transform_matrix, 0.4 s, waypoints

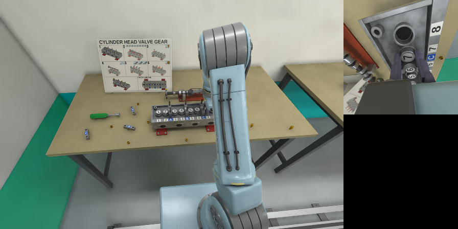R 544 -48 98, 0 0 -100, -100 1 0, 27. Base. Camera 17 178 672, 64 -5 -76, -8 -100 0
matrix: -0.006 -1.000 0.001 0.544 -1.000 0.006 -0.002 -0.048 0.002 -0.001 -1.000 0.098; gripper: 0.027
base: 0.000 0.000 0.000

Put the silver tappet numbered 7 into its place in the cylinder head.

matrix: -0.006 -1.000 0.001 0.544 -1.000 0.006 -0.002 -0.048 0.002 -0.001 -1.000 0.094; gripper: 0.018
